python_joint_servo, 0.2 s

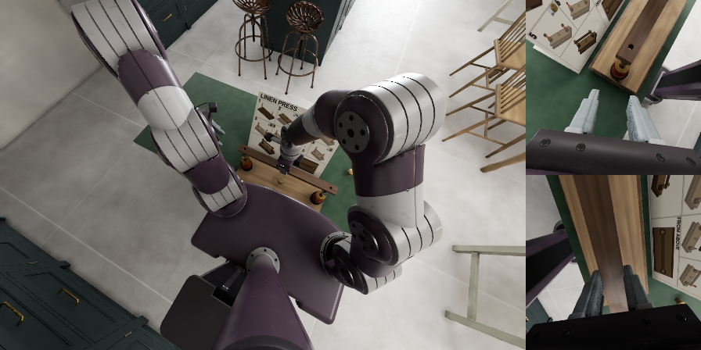R joints -50 25 13 117 -1 26 142, 278 72 230, 0 -1 -100, 100 -1 0, 31. L joints 59 17 21 118 31 47 26, 260 359 260, 16 -44 -88, -94 -35 0, 42. Torso joints 810. Base. Camera -9 28 860, 32 16 -93, 45 -89 0
right.servo_j([-0.877, 0.435, 0.221, 2.036, -0.017, 0.456, 2.472])
right.gripper.move(0.031)
left.servo_j([1.023, 0.288, 0.366, 2.062, 0.532, 0.817, 0.458])
left.gripper.move(0.042)
torso.move(0.810)
base.move(0.000, 0.000, 0.000)

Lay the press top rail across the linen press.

right.servo_j([-0.886, 0.439, 0.224, 2.035, -0.008, 0.447, 2.472])
right.gripper.move(0.000)
left.servo_j([1.023, 0.288, 0.367, 2.062, 0.533, 0.817, 0.457])
